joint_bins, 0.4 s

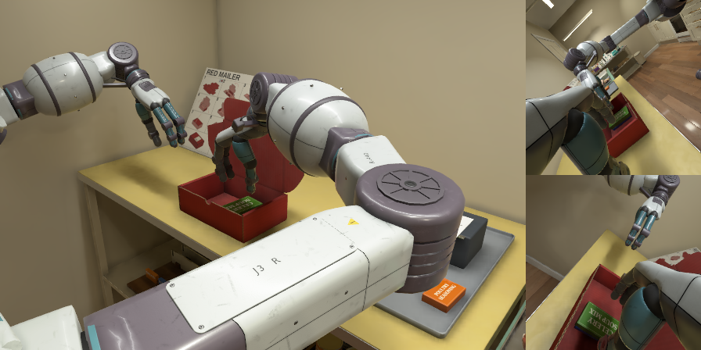R joints 132 18 -85 84 105 -61 -23, 771 182 964, 7 1 -100, 6 100 1, 70, tips 21 13 153, 30 103 155, 6 104 155. L joints 126 67 -75 76 137 -88 -81, 750 437 1007, 13 -27 -95, 5 96 -27, 77, tips 22 -9 153, 30 -106 155, 6 -107 154. Torso joints 273. Base. Camera 141 -510 1377, 66 64 -40, 70 -72 0

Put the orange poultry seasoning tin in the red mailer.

130 161 132 149 138 119 117 159 128 128 128 128 128 128 128 128 128 128 128 128 128 128 128 128 165 128 128 128 128 128 128 128 128 128 128 128 128 128
